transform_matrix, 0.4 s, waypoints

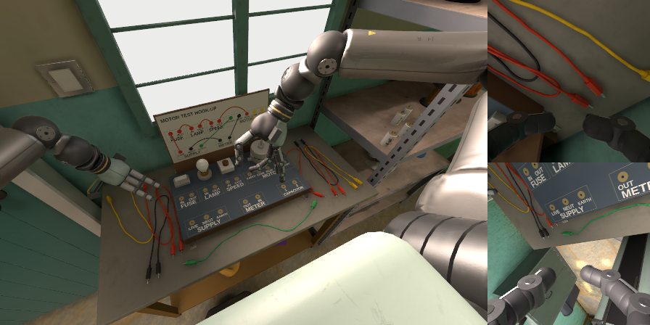R 427 -177 268, -12 58 -80, -42 -76 -49, 22, tips 0 -21 145, 23 102 129, 0 19 147, -23 102 129. L 644 159 90, 13 -28 -95, 78 62 -7, 22, tips 0 21 129, 23 -98 133, 0 -19 131, -23 -96 135. Base. Head -24 49. Camera 127 -33 663, 60 -27 -76, -41 -91 0
right matrix: 0.898 -0.422 -0.120 0.427 -0.281 -0.764 0.581 -0.177 -0.337 -0.488 -0.805 0.268; gripper: 0.022; thumb: 0.000 -0.021 0.145; index: 0.023 0.102 0.129; middle: 0.000 0.019 0.147; ring: -0.023 0.102 0.129
left matrix: -0.612 0.779 0.135 0.644 0.732 0.623 -0.275 0.159 -0.298 -0.070 -0.952 0.090; gripper: 0.022; thumb: 0.000 0.021 0.129; index: 0.023 -0.098 0.133; middle: 0.000 -0.019 0.131; ring: -0.023 -0.096 0.135
base: 0.000 0.000 0.000
head: -0.419 0.856

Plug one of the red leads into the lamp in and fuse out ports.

right matrix: 0.989 -0.070 -0.133 0.415 0.033 -0.763 0.645 -0.192 -0.146 -0.642 -0.753 0.257
left matrix: -0.902 0.415 0.117 0.662 0.387 0.899 -0.204 0.156 -0.190 -0.139 -0.972 0.063; index: 0.023 -0.103 0.129; ring: -0.023 -0.103 0.129
